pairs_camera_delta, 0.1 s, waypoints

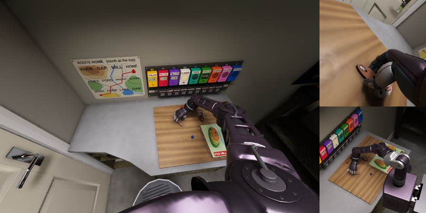R 143 106 770, 0 64 77, -95 25 -21, 25, tips 13 19 104, 18 56 106, 3 56 106, -10 56 102, -23 57 92. Base. Head -17 50. Camera 682, 0 -64 -77

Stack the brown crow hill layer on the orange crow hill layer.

position x=+0 y=+0 z=-1 rotation rx=-0.1 ry=+0.6 rz=+0.4 grip=-15 thumb thumb_x=+0 thumb_y=+1 thumb_z=+0 index index_x=+0 index_y=-1 index_z=+0 middle middle_x=+0 middle_y=-1 middle_z=+0 ring ring_x=+0 ring_y=-6 ring_z=+0 little little_x=+0 little_y=-5 little_z=+0 | base forward=+0 left=+0 turn_left=+0.0 | head pan=+0.3 tilt=+0.0
